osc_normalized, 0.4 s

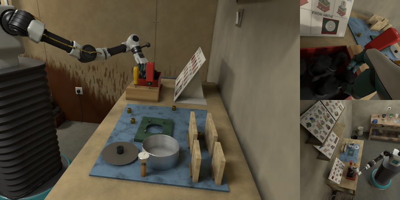R 493 -597 115, 1 -1 -100, -45 -89 1, 27, tips 15 25 124, 24 67 126, 6 67 125, -10 43 56, -22 42 51. Base. Camera -631 -1247 505, 81 43 -40, 48 -87 3

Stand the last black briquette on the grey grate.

[0.000, 0.000, 0.000, 0.000, 0.000, 0.000, 0.17, -0.002, -0.033, 0.001, 0.001, 0.051, 0.001, 0.000, 0.040, 0.001, 0.001, -0.005, 0.026, 0.001, -0.013, 0.023, 0.000, 0.000, 0.000]
